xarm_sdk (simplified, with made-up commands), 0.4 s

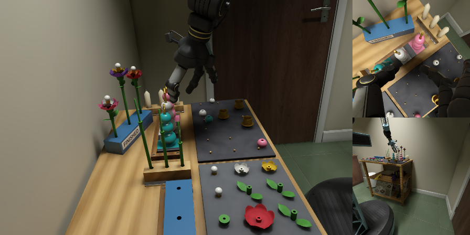R 731 174 954, 34 -18 -92, -47 -88 0, 52, tips 0 -43 176, 30 124 157, 0 32 178, -30 125 157. Base. Camera 573 910 1252, 22 -86 -46, -97 -20 -10
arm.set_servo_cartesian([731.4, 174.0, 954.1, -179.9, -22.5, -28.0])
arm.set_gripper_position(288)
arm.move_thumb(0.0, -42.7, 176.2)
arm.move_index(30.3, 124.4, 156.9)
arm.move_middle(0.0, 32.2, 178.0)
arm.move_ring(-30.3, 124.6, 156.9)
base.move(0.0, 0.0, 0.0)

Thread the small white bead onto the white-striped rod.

arm.set_servo_cartesian([719.5, 143.2, 933.4, -179.8, -21.8, -28.6])
arm.set_gripper_position(220)
arm.move_thumb(0.0, -34.3, 175.2)
arm.move_index(30.3, 125.4, 157.0)
arm.move_middle(0.0, 31.9, 177.9)
arm.move_ring(-30.3, 125.5, 156.9)
